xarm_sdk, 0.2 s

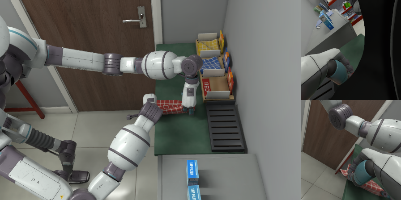R 671 128 59, 1 19 -98, 0 98 19, 0, tips 21 53 151, 29 69 154, 6 66 153. L 861 145 55, 2 20 -98, 1 98 20, 0, tips 20 -50 152, 31 -65 154, 5 -65 153. Base. Camera 781 -649 1125, -8 62 -78, 100 3 -8
right.set_servo_cartesian([670.5, 127.6, 58.5, 168.8, 0.3, 179.9])
right.set_gripper_position(0)
right.move_thumb(21.2, 53.2, 150.5)
right.move_index(28.6, 68.9, 153.8)
right.move_middle(6.0, 65.9, 153.2)
left.set_servo_cartesian([860.7, 144.8, 55.0, 168.6, 0.8, 179.5])
left.set_gripper_position(0)
left.move_thumb(19.8, -49.9, 151.9)
left.move_index(30.5, -64.7, 154.4)
left.move_middle(5.0, -64.7, 153.2)
base.move(0.0, 0.0, 0.0)

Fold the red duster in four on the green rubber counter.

right.set_servo_cartesian([669.6, 112.5, 50.2, 168.1, 0.3, 179.9])
right.move_thumb(25.3, 79.1, 138.2)
right.move_index(28.8, 48.2, 144.7)
right.move_middle(6.6, 57.5, 149.1)
left.set_servo_cartesian([859.4, 130.5, 48.2, 167.8, 0.4, 179.5])
left.move_thumb(25.5, -80.6, 138.1)
left.move_index(28.6, -42.8, 143.6)
left.move_middle(6.5, -55.8, 148.7)
